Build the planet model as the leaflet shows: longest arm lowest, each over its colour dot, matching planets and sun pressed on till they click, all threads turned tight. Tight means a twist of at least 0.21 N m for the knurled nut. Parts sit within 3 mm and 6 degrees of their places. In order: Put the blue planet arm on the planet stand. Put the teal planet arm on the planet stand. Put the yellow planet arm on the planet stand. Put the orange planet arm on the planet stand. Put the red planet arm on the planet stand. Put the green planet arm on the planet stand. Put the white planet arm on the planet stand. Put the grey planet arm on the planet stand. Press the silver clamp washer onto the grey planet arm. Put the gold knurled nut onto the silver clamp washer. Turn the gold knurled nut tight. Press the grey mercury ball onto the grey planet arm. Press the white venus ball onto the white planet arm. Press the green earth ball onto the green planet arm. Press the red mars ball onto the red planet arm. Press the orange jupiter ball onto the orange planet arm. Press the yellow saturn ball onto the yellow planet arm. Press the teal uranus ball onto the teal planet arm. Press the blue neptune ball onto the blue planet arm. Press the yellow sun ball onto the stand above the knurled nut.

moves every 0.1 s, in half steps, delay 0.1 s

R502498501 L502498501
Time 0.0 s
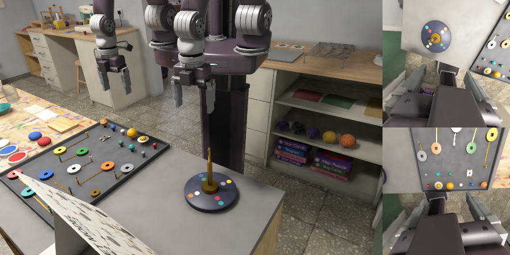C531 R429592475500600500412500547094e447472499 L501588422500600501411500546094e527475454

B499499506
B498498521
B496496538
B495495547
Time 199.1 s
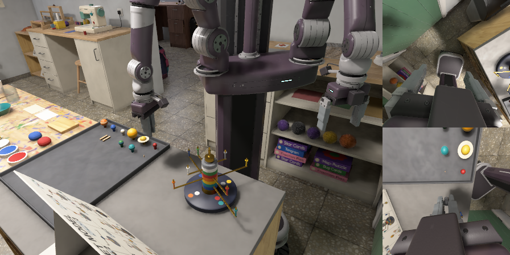C531 R464618444498600500546500589014e485496459 L605605414500600501401500486094e608492456

R609440432
R615464428
R618484425
R621496427
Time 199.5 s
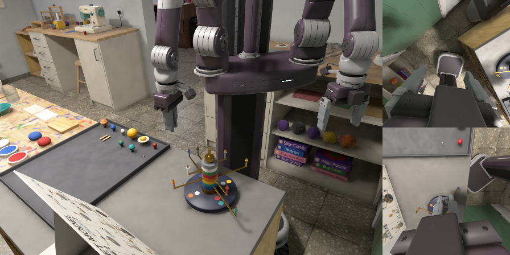C531 R487610429498600501546500589014e502490455 L605605414500600501401500486094e608492456

R619498427
R613498431
R603500439
R576500456
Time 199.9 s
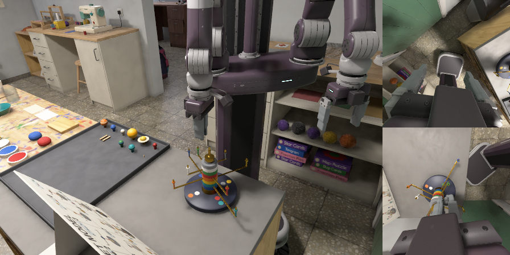C531 R509610415498600501546500589014e514491448 L605605413500600501401500486094e608492456

R549500472
R524498486
R509498496
hold
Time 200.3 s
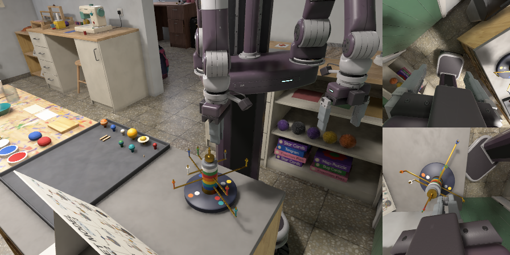C531 R516610411500600500546500589014e517492446 L605605414500600501401500486094e608492456

hold
R513502495
R526504490
R528504489
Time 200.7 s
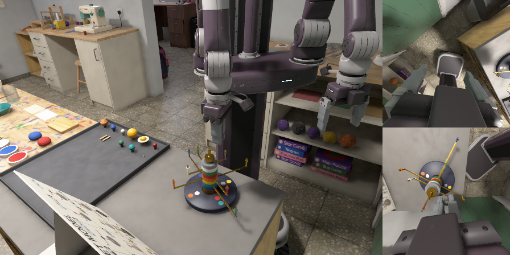C531 R518610410500600500546500589014e519493444 L605605414500600501401500486094e608492456

R522506491
R511510495
R504516501
R500516502
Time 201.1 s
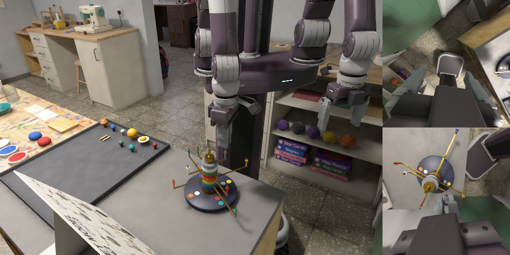C531 R521613409500600500546500589014e520495442 L606605414500600501401500486094e608492456

R499514502
hold
R500502502
hold
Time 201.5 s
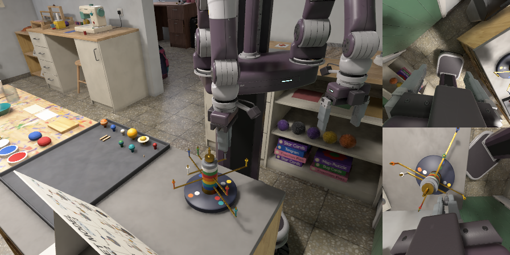C531 R521615408500600500546500589014e520496441 L605605414500600501401500486094e608492456

hold
R500504502
R500510502
R500512502
R500514502
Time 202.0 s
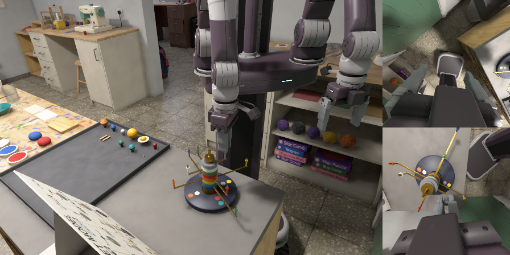C531 R521615408500600500546500589014e520497440 L605605414500600501401500486094e608492456

R500516502
hold
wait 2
R499508502
R499500502
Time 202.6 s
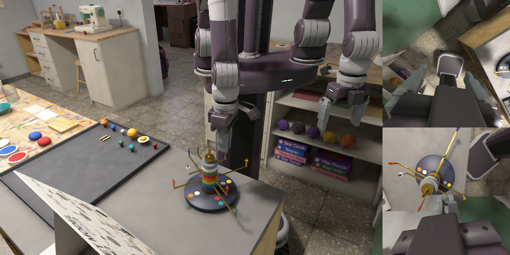C531 R521616408500600500546500589014e520497440 L606605414500600501401500486094e608492456

R500498502
R500496502
hold
hold
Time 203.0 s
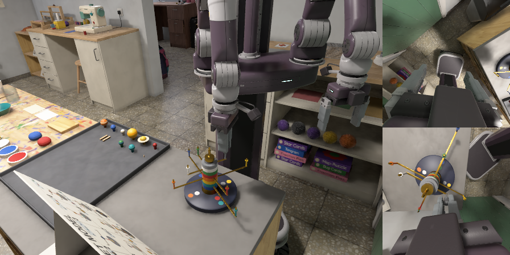C531 R521616408500600500546500589014e520497440 L605605413500600501401500486094e608492456

hold
R500496502500500500512
hold
hold
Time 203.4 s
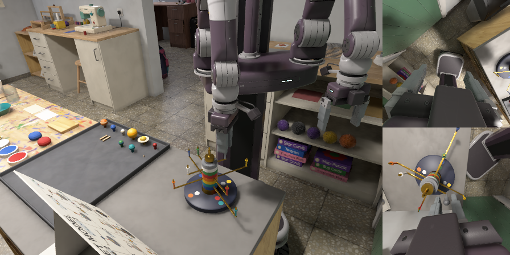C531 R521615408500600500546500589026e520497440 L605605414500600501401500486094e608492456

hold
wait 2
R500486502500500500508
R497474505
R487468513
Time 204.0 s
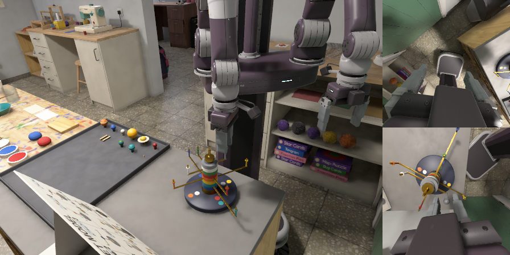C531 R521613409500600500546500589034e520495442 L605605414500600501401500486094e608492456

R473470525
R449480545
R427492564
R409498578
